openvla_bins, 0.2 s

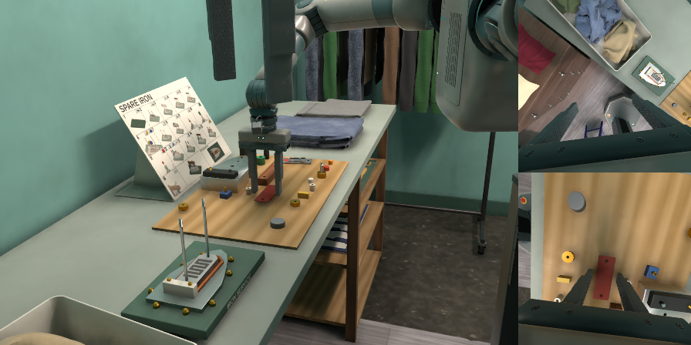R 20 45 1383, 4 94 35, -94 -9 34, 56. L -11 -97 526, 4 93 36, -41 -31 86, 128. Base. Camera 565, -4 -93 -35

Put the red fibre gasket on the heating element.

128 130 128 128 128 128 112 128 128 128 128 128 128 255 128 128 128
